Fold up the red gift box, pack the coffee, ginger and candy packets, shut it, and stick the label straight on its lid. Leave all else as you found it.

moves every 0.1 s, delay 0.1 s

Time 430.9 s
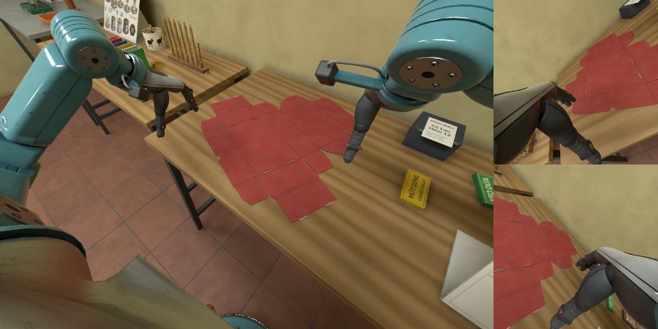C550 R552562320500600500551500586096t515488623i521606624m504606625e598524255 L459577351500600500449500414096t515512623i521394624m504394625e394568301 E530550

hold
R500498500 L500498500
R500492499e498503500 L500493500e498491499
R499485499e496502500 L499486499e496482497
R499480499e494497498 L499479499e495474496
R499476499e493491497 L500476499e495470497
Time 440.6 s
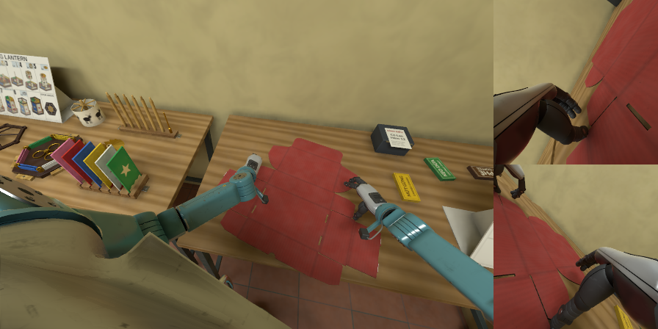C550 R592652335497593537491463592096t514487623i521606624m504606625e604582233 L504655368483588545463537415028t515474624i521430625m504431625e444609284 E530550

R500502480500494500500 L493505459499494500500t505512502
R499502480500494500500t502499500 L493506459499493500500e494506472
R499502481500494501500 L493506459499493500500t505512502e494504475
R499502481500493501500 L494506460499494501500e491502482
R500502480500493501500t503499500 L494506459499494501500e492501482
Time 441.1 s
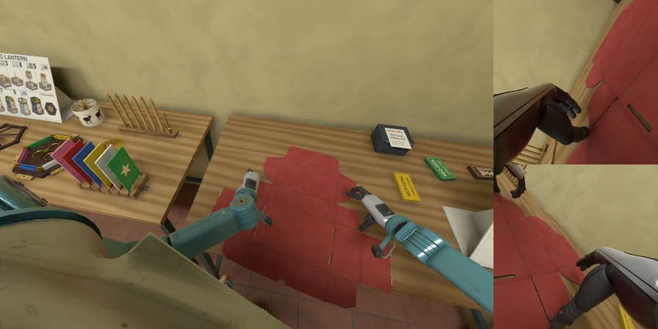C550 R591652325493593536480463591096t514487623i521606624m504606625e610578227 L500655348479588543473537411029t515474624i521430625m504431625e440611271 E530550

R500502480500494500500 L493506459500493500500t506513501e494501478
R500502480500494500500t503499500 L493506459499493500500t505514501e494501482
R499502483501495501500 L494506464499494500500e494500488
R500502487500496501500 L495506472499496500500e496500490
R500502491 L497506481499497500500t505514502
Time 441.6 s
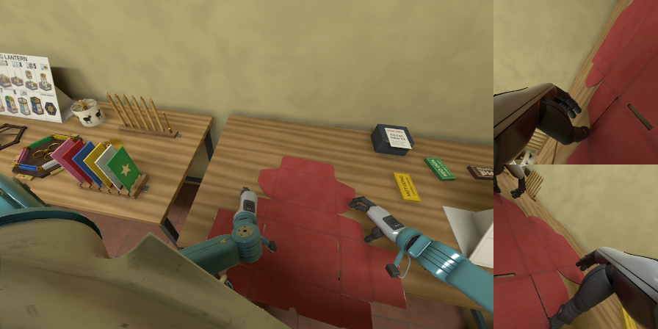C550 R591652317489593536473462589096t515488623i521606624m504606625e614575222 L498655332475588541481537409029t516474624i521430625m504431625e436611264 E530550

R500502495500499500500 L498506489t505515502
hold
Rt501498499 Lt504516502
Lt504517501
E498501
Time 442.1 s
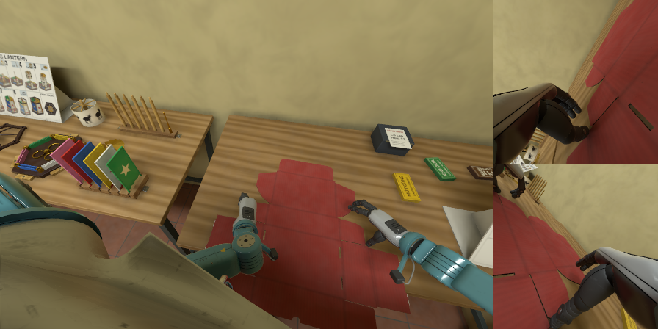C550 R591652315489593535471463588096t516488623i521606624m504606625e615575221 L497655329475588540483537409028t516474624i521430625m504431625e436611262 E530550

Lt504518501 E481507
E451519
Lt503518502 E420531
Rt501498500 E401539
E402538
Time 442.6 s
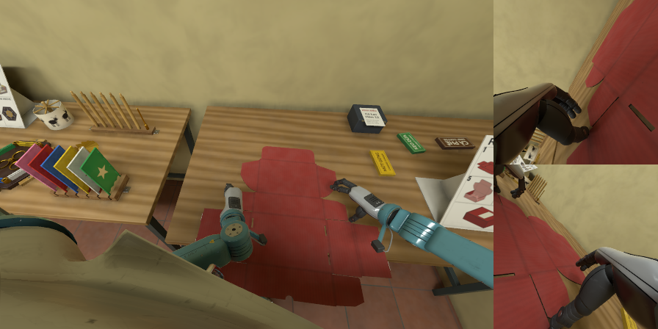C555 R570650335481593532452463580096t516488623i521606624m504606625e614573248 L476653327466588534504537407029t516475624i521430625m504431625e431610249 E518555

E425529
Rt500498499 Lt503518501
hold
hold
Lt503518501
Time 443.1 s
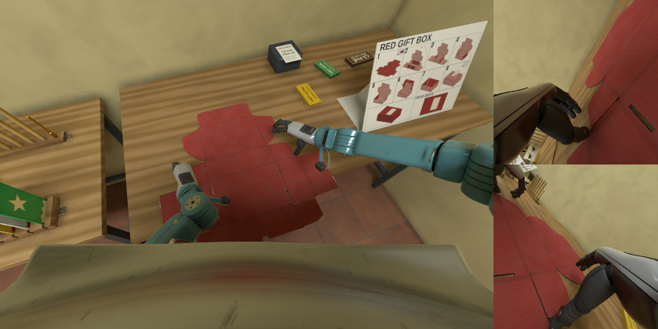C562 R535648353472593524430463561096t515488623i521606624m504606625e604571284 L447651317457588522532537413030t516475624i521430625m504431625e429607228 E499562

hold
Rt501500499
Lt502518502
Rt502501500
Rt501503501
Rt501504501
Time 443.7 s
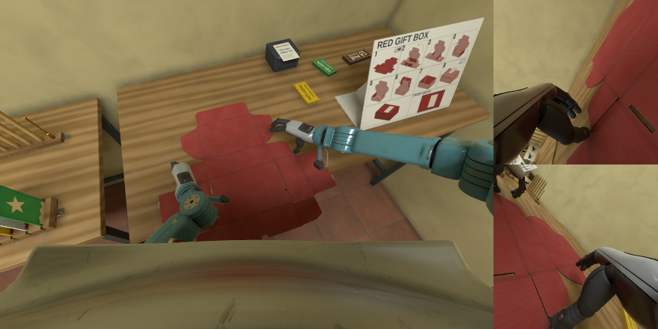C562 R535648353472593524430463561096t516488622i521606624m504606625e603571285 L447651317458588522532537413030t515475625i521430625m504431625e429607228 E499562

Rt503505501
Rt502505501
Lt503519501
hold
Rt500502501
Lt503518500
hold
Rt500502500
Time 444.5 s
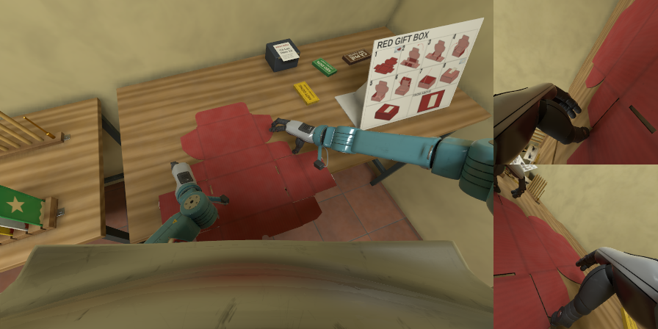C562 R535648353472593524430463561096t516491623i521606624m504606625e604571285 L447651317458588522533537413031t515476624i521430625m504431625e429607228 E499562

hold
hold
Rt499502500
Lt503516501
hold
hold
Lt503515502
hold
hold
Lt503514502
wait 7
Lt503514501
hold
Rt499502501
hold
hold
R501498504 L499501498
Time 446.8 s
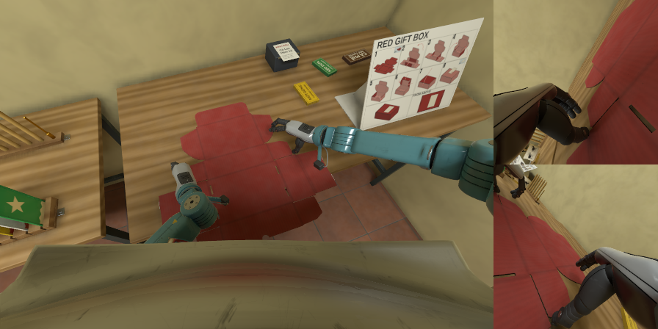C562 R534648353472593524430463561096t516492623i521606624m504606625e604571285 L447651317458588521533537413030t515475624i521430625m504431625e429607228 E499562

R503493508t499501500 L498494498
R502478506t499499500 L496482500
R498468500500499500500t500496500 L496472500501502500500t501505500
R480478494498493496500t500495500 L501478491506511494500t498492500
R462496491495488491500t500496500 L507490480512520488500t497488499
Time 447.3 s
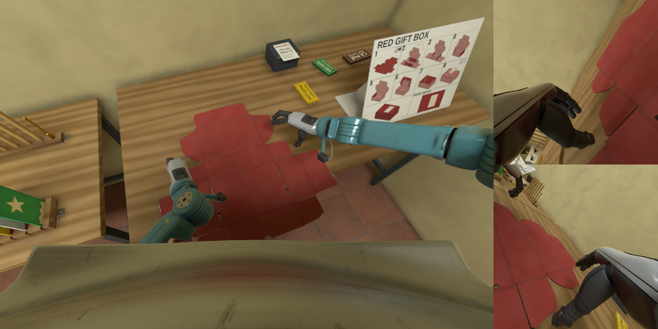C562 R532639354473594522427465558096t515490623i521606624m504606625e605562289 L446642315462589526528538412042t518487625i521430625m504431625e424606225 E499562

R452505490493485488500 L511498474515525484500e443474467
R452506489493484487500 L512499474515526483500t499494499e444469474
R453506489494484487500 L513499474515526483500e450468481
R454506490494485488500 L512500475515526483500
R458505491494487489500 L511501477513524485500t500499500
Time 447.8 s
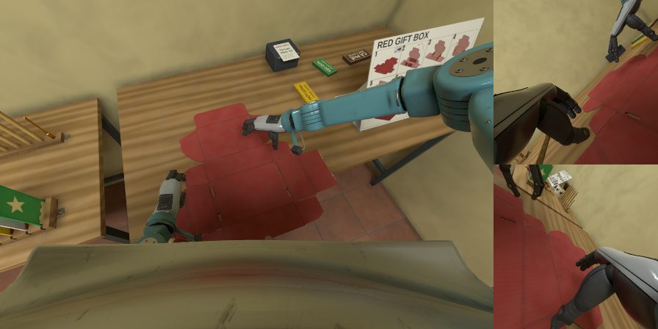C562 R506642347492600505407490536096t515488623i521606624m504606625e575545308 L455640302511580559501559419031t515476624i521430625m504431625e398591212 E499562

R462504492495488490500e437488507 L509502480511521487500
R470504493496490492500e457499500 L508501484509517489500
R484503495498495495500e479503499 L505501492505510493500
R495501498499499498500
hold
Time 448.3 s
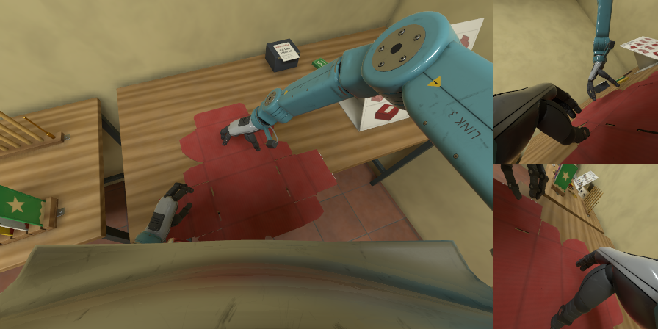C562 R496644345501600500403501525096t515488623i521606624m504606625e556543309 L459641297533571562493567427030t515476624i521430625m504431625e390586214 E499562

hold
hold
B497495504
B492485513
B485473524
L502499498 B479462534
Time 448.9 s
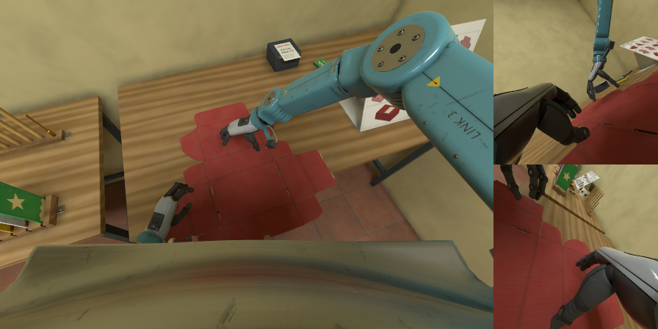C562 R497644345501600500403501526096t515488623i521606624m504606625e557543309 L459641297533571562494567426030t515476624i521430625m504431625e393586212 E499562

B475454541
B473449545
B472447546
B473448545
B475452542
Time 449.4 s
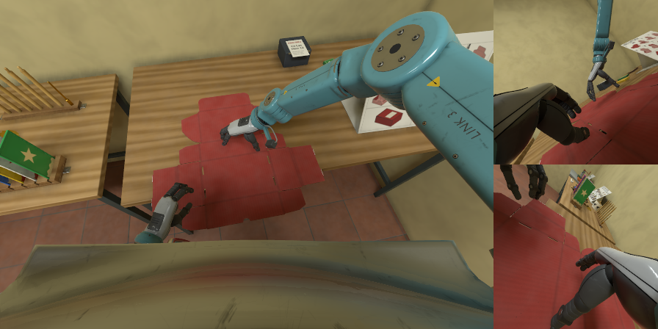C562 R496644345501600500403501526096t515488623i521606624m504606625e557543309 L459640297533571562493567426030t515476624i521430625m504431625e393586211 E499562

B479460536
B484470527
B490482516
B496494506
hold
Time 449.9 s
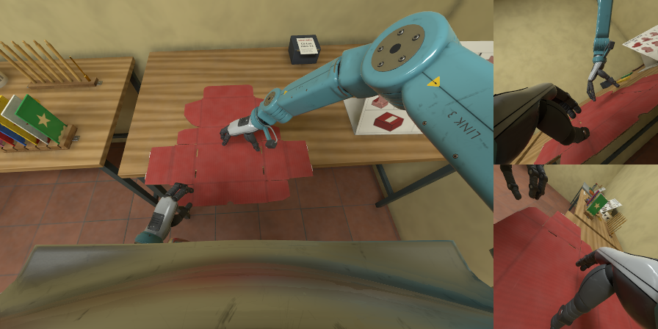C562 R496644345501600500403501526096t515488623i521606624m504606625e555543310 L458640297533571562493568427030t515476624i521430625m504431625e390586215 E499562

hold
hold
hold
hold
hold
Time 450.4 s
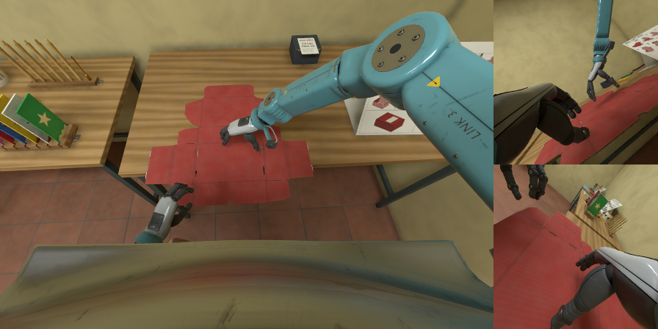C562 R496644345501600500403501526096t515488623i521606624m504606625e556543310 L459640297533571562493567426030t515476624i521430625m504431625e390586214 E499562

R501513499500498500500 L504509497500499500500
R502526497500497500500e502529495 L508518494500497500500
R502527497500497500500e502532494 L508523494
R501520499e501524494 L506524496
R500515499 L505526498
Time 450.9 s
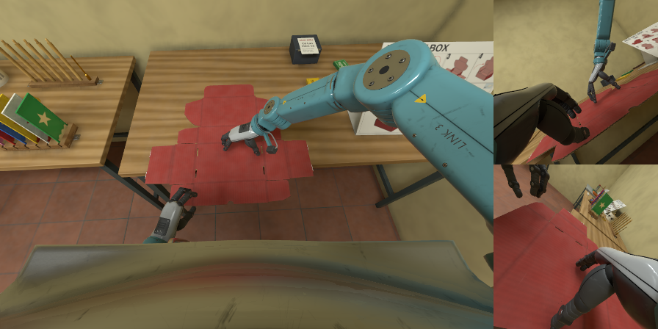C562 R497652344501600500402501522096t515488623i521606624m504606625e556553307 L461648295531571563495568426030t515476624i521430625m504431625e396590214 E499562

R501515498 L504526500
R501515498 L502516508
Rm499502502 L499506515
L498501519499499500500
Rt501501500m498504502 L498500519
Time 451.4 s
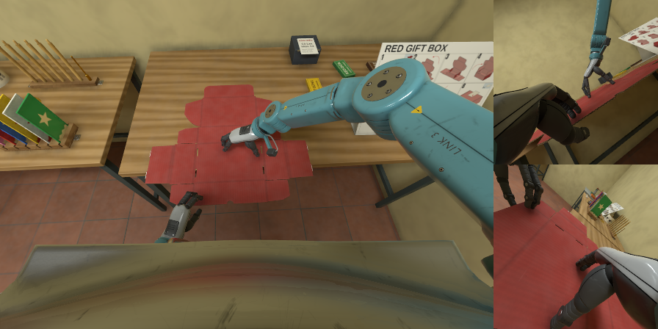C562 R496653345498600502403497522096t515487623i521606624m505604624e557556307 L462656299531571563496568427030t515476624i521430625m504431625e400595219 E499562

L499500512
Rm498505503
R502514497t500502501m497506503
hold
Rm497507502
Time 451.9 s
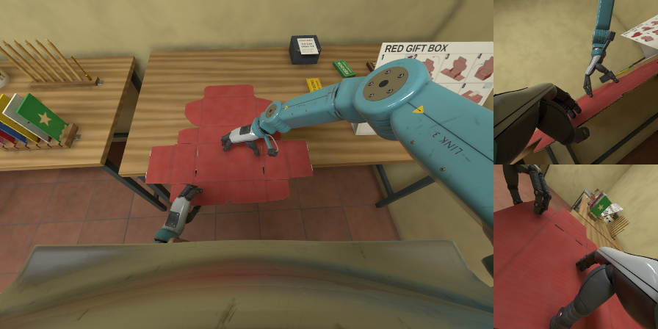C562 R496653346497600502403496522096t515487623i521606624m505604626e558556307 L462656303531571563496567426030t515476624i521430625m504431625e400595220 E499562

R501515497497500495500t500502501m497507501
Rm497508500
Rm496509500 L499502503
hold
Rm496509499 L499501503
Rm496510499
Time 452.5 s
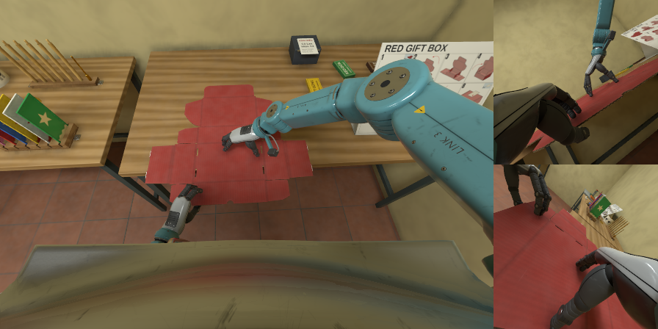C562 R496653345497600502402496522096t515488623i521606624m505604625e558556307 L462656303531571563496567426030t515476624i521430625m504431625e400595221 E499562

R501515498
hold
Rm496510499 L499496502498500501500
Rm496510499 L499485504493500502500
Rm496510500 L499475508489499502500
Rt501502500 L499471514488499502500
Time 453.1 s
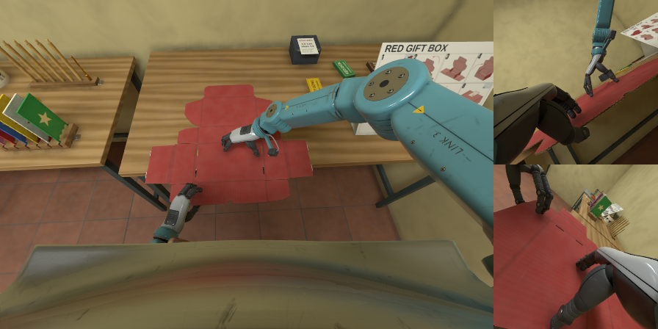C562 R496653345497600502402497522096t515488623i521606624m504607625e558556307 L462652303529576559495562422032t515477625i521430625m504431625e398593217 E499562

Rt501502500 L500471520488499502500e490495508
Rm499500501 L500474525488499502500t500495499
Rm500497501 L500480528488500502500t501494499
Rm501495501 L499486531489499502500t502492499
Rt500503501m501494502 L499492534490499501500t502490499
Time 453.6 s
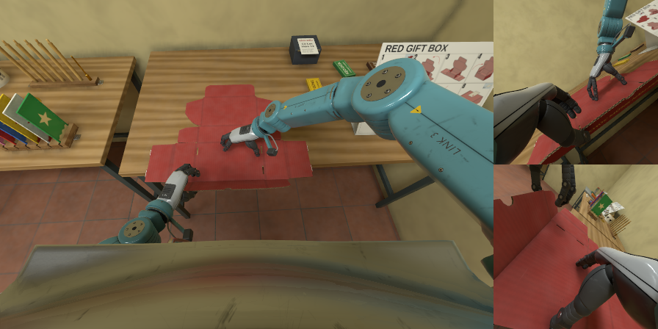C562 R496654346499600501403498522096t516487622i521606624m501615624e557556307 L462640313526587542494545411036t514482625i521430625m504431625e392591229 E499562

Rt500505501m502492502 L499498536491500501500t502489499
Rt500506501m502491503 L498505536492500502500t502489499
Rt500507502m503489503 L498511535493500502500t503490499
Rt500508502m503487504 L498515532493501501500t503491499
Rt500507502m503485504 L498516526495501500500t503491499
